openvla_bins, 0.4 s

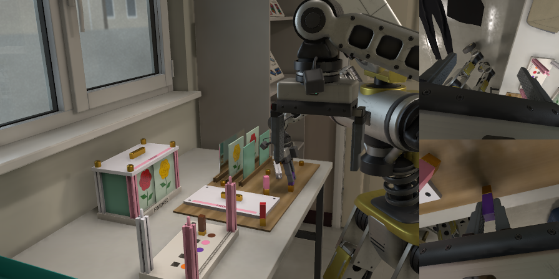R 300 140 1512, 27 95 15, 47 -27 84, 17. L 166 28 650, 5 96 28, -86 -10 50, 110. Base. Camera 626, -4 -96 -28

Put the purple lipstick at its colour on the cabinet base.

127 120 126 128 128 128 0 128 128 128 128 128 128 255 128 128 128
